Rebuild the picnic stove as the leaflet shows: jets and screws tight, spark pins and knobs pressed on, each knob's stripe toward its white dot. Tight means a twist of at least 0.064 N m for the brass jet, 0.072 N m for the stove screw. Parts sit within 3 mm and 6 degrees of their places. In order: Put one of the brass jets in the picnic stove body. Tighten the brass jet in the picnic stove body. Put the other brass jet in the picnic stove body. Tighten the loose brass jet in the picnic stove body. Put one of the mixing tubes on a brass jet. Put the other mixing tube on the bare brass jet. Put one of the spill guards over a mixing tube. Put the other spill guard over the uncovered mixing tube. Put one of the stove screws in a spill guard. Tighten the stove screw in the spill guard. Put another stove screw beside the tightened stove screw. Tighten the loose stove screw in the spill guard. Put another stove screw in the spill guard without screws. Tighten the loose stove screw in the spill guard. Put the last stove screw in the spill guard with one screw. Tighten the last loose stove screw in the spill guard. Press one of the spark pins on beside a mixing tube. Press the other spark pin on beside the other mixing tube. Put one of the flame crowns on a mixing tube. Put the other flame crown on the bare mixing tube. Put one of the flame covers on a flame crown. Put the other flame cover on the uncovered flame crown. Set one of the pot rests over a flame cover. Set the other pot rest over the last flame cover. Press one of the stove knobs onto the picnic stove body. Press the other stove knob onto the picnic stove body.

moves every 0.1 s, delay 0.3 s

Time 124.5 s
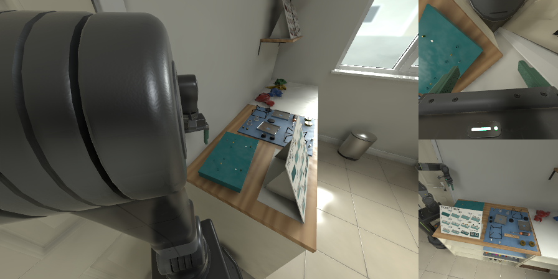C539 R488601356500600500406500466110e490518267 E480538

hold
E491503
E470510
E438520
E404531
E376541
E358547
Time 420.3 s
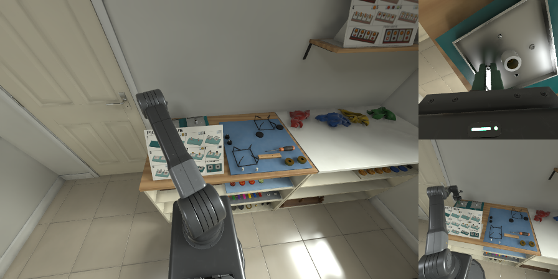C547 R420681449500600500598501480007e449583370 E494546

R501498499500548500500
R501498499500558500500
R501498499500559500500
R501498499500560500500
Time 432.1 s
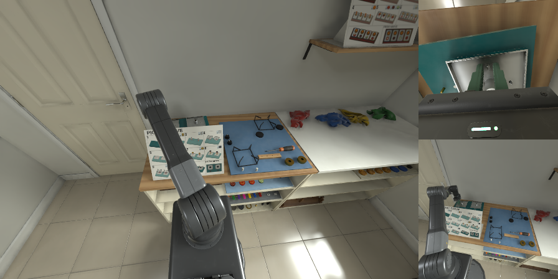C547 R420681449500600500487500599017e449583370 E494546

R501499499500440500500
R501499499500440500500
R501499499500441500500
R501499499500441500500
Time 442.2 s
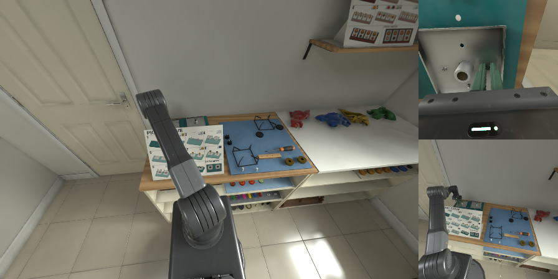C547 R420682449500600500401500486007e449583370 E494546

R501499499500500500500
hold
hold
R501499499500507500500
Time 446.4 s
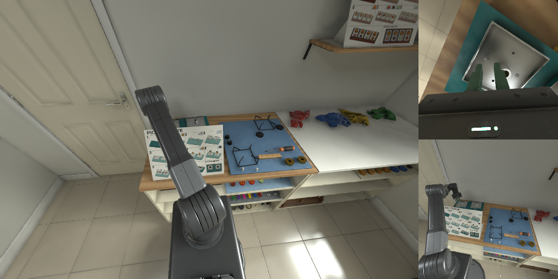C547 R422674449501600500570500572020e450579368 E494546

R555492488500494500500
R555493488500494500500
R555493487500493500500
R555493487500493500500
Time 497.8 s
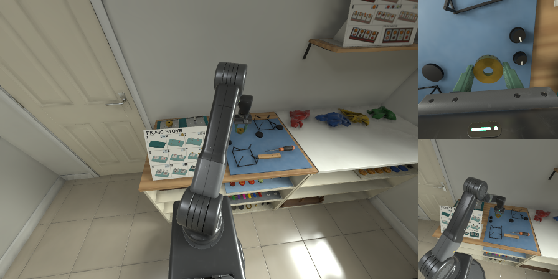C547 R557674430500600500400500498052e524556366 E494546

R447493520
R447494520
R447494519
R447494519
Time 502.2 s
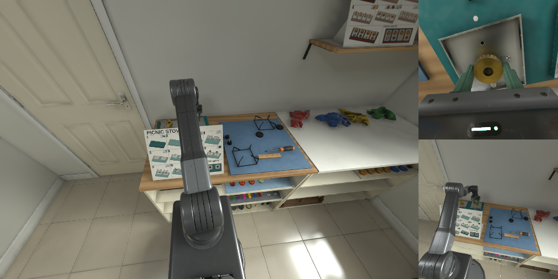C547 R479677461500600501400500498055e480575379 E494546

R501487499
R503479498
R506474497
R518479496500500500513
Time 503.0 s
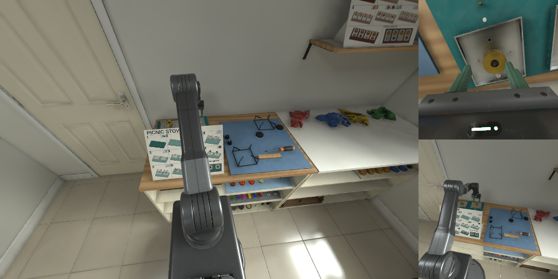C547 R483668461500600501400500497063e482569376 E494546

R553504490
R553504489
R552503489
R552504490
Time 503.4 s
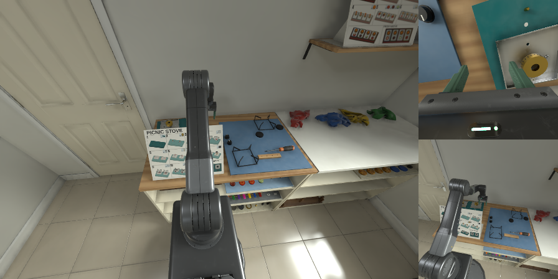C547 R504668457500600501400500497076e494565375 E494546

R552504490
R553504490
R552503490
R552504490
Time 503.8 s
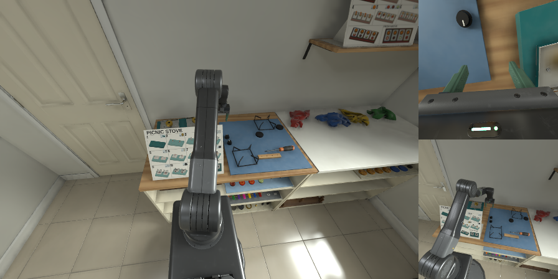C547 R527670453500600501400500497076e506565375 E494546

R552504489
R552504489
R552503490
R552504490
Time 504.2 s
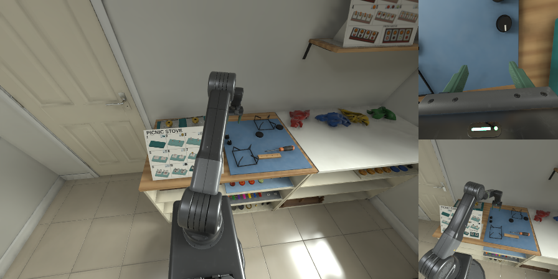C547 R549672449500600501400500498076e518567375 E494546

R552504490
R552503490
R551504490
R548509490
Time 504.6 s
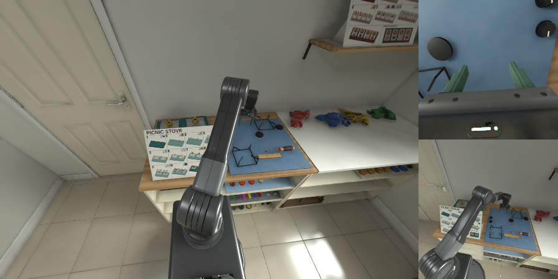C547 R575675445500600501400500497076e531572374 E494546

R542517491
R530521494
R514520497
R503513498
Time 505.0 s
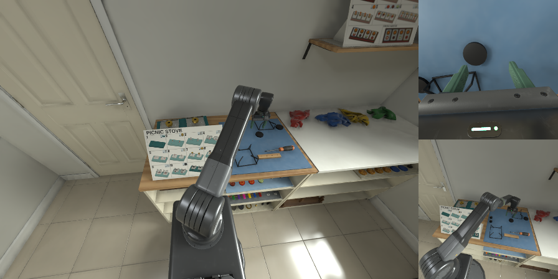C547 R594677442500600501400500498076e543580373 E494546

R499505499
hold
hold
hold
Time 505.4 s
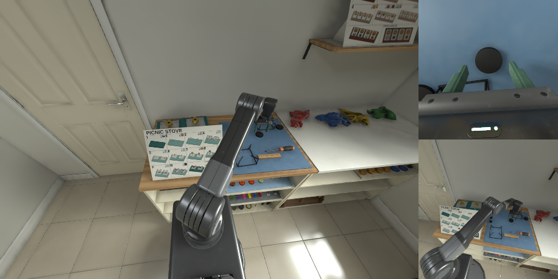C547 R602686440500600501400500497076e548588374 E494546

hold
hold
R498498499
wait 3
R499507499499500500500
R499515499
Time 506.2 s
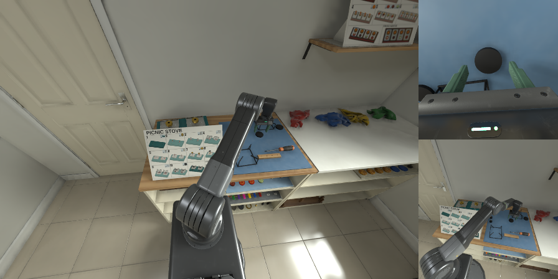C547 R602686440500600501400500498076e548588374 E494546

R499518499
R499514499
R499508498
hold
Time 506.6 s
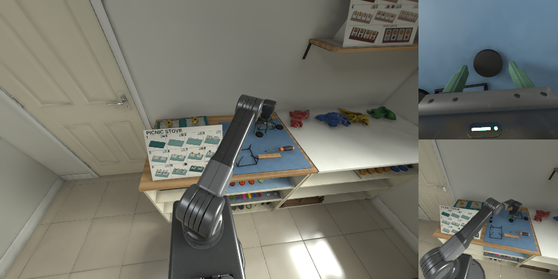C547 R601690440500600500400500498076e548591375 E494546

hold
R499499499500500500460
R499499499500500500460
R499499499500500500460
R499498499500500500460
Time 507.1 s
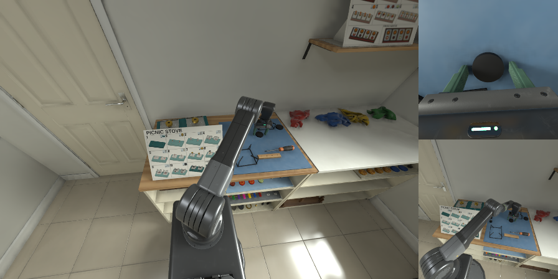C547 R601693440500600500400500498076e549593375 E494546

R499499499500500500490
R499499499500500500490
R499499499500500500490
hold
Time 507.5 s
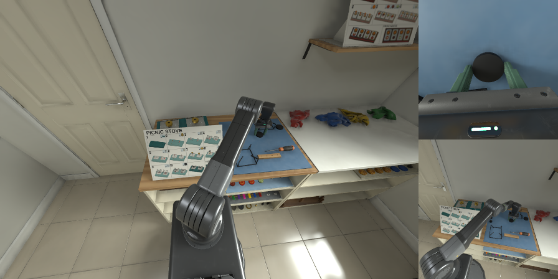C547 R601693440500600500400500498059e549594375 E494546

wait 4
R499489499
R497479499
R486471500
R471470501
R457476502
R448485502
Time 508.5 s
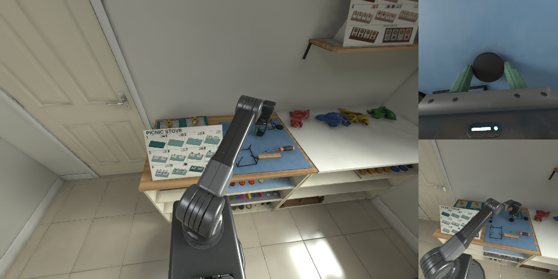C547 R601691440500600500400500498059e548591375 E494546

R444491502
R444492503
R444492502
R444492502
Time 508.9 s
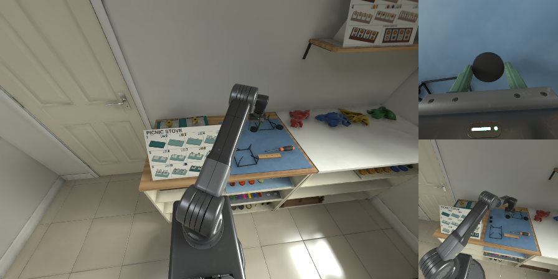C547 R585680441500600500400500498059e538577374 E494546

R444491503
R444492503
R444492503
R444492503
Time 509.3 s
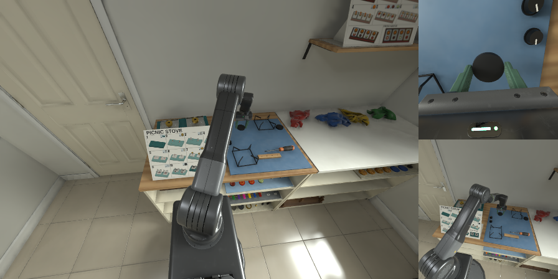C547 R561677443500600500400500498059e525568374 E494546

R444492502
R444492502
R444492503
R444493503
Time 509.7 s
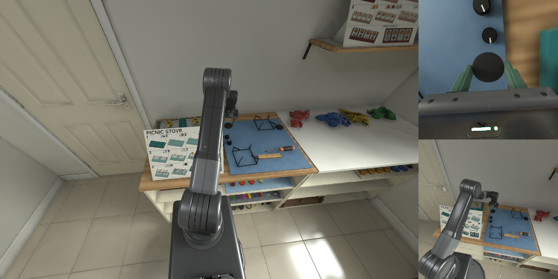C547 R538674444500600500400500498059e512562373 E494546

R444492503
R444492502
R444492502501499500500
R445492503
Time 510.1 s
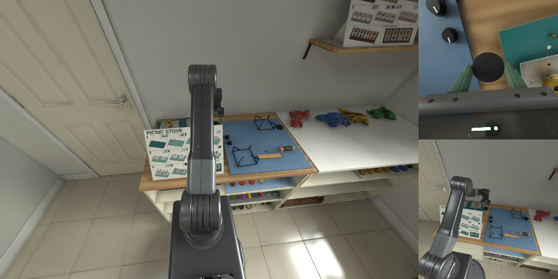C547 R514672446500600499400500498059e499559371 E494546

R445492503
R445493503
R445493503
R445492502
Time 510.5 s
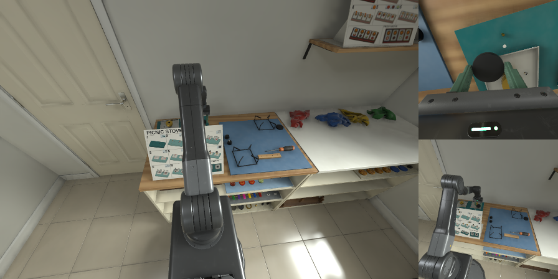C547 R493669447501600500400501497059e486558369 E494546

R445492502
R445492503
R445493503
R445494503
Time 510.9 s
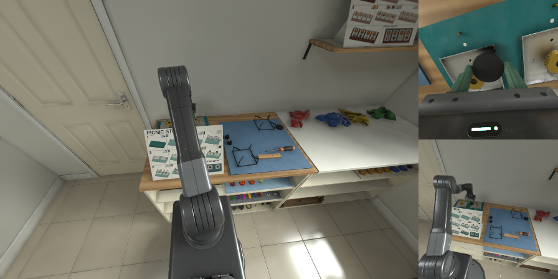C547 R466666448501600500400501497059e474560368 E494546

R450502502
R457510502
R474516501
R489516500
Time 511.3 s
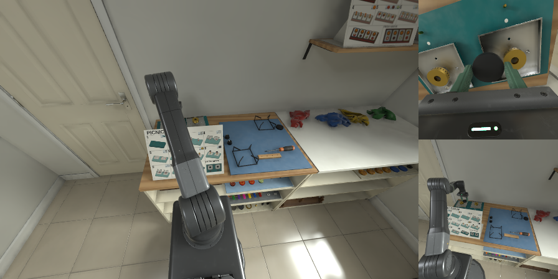C547 R443663450501600500400501497059e462566367 E494546

R499509499
R501502499
hold
hold
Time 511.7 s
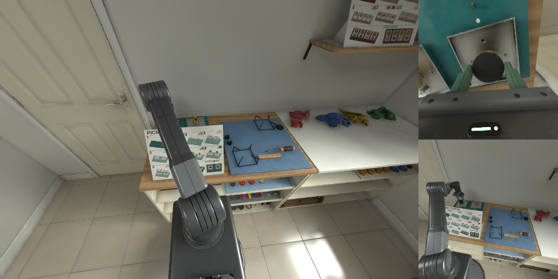C547 R430669451501600500400501497059e455574369 E494546

hold
hold
R503499499
hold
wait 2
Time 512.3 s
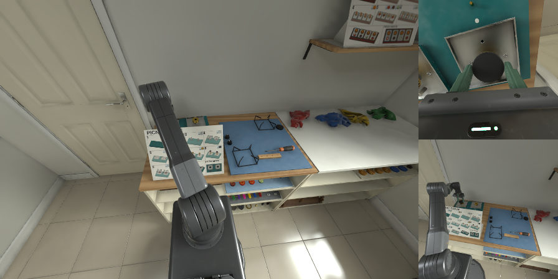C547 R430670451501600500400501497059e455574369 E494546

R501499500
R501501500
R501503501500501501500
R501503501
R501503501
